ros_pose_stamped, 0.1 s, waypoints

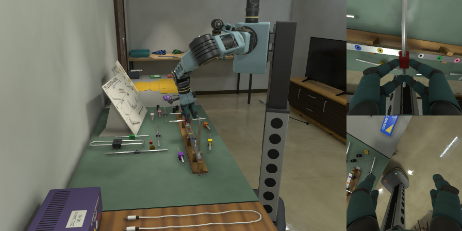R 292 -408 311, 0 0 -100, -57 -82 0, 112, tips 19 -66 131, 19 66 131, -19 66 131, -19 -66 131. L 291 240 115, -20 -13 -97, 52 -86 0, 14, tips 19 15 130, 19 -15 131, -19 -6 127, -19 6 127. Base. Camera -39 1504 579, 30 -90 -33, -95 -31 -1
right_pose: {position: {x: 0.2915, y: -0.4084, z: 0.3106}, orientation: {x: -0.955, y: 0.297, z: -0.002, w: 0.002}}
right_gripper: {position: 0.1117}
right_thumb: {thumb_x: 0.0186, thumb_y: -0.0659, thumb_z: 0.1311}
right_index: {index_x: 0.0186, index_y: 0.0657, index_z: 0.1312}
right_middle: {middle_x: -0.0186, middle_y: 0.0657, middle_z: 0.1312}
right_ring: {ring_x: -0.0186, ring_y: -0.0657, ring_z: 0.1312}
left_pose: {position: {x: 0.2912, y: 0.2397, z: 0.1151}, orientation: {x: 0.957, y: 0.267, z: -0.113, w: 0.034}}
left_gripper: {position: 0.0140}
left_thumb: {thumb_x: 0.0186, thumb_y: 0.0147, thumb_z: 0.1301}
left_index: {index_x: 0.0186, index_y: -0.0155, index_z: 0.1306}
left_middle: {middle_x: -0.0186, middle_y: -0.0055, middle_z: 0.1274}
left_ring: {ring_x: -0.0186, ring_y: 0.0055, ring_z: 0.1274}
base: {forward: 0.0000, left: 0.0000, turn_left: 0.000}

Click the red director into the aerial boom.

right_pose: {position: {x: 0.2920, y: -0.4089, z: 0.3103}, orientation: {x: -0.955, y: 0.296, z: 0.001, w: 0.002}}
left_pose: {position: {x: 0.2813, y: 0.2459, z: 0.0983}, orientation: {x: 0.972, y: 0.201, z: -0.120, w: 0.026}}
left_gripper: {position: 0.0005}
left_thumb: {thumb_x: 0.0185, thumb_y: -0.0002, thumb_z: 0.1242}
left_index: {index_x: 0.0186, index_y: 0.0084, index_z: 0.1195}
left_middle: {middle_x: -0.0186, middle_y: 0.0073, middle_z: 0.1208}
left_ring: {ring_x: -0.0186, ring_y: -0.0073, ring_z: 0.1208}
